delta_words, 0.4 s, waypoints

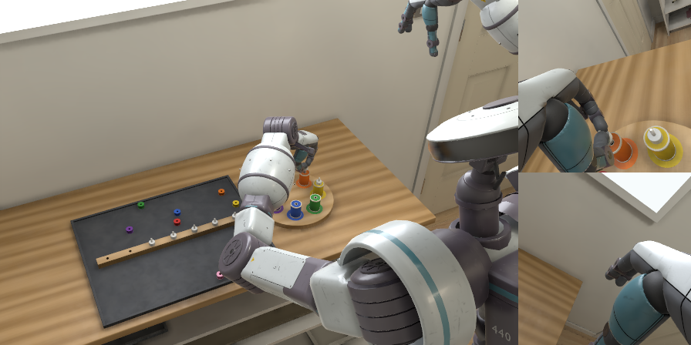R 439 741 1453, 0 100 0, -36 0 93, 119, tips 21 -14 152, 30 130 154, 6 130 155. L 155 1186 1442, 4 100 5, -51 7 -86, 0, tips 24 -48 133, 28 -68 135, 9 -55 80. Camera 1272, 0 64 77, 100 -1 0

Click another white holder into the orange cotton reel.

R right 0t500500500 L down 6 near 1t501494497i501506497m500500500
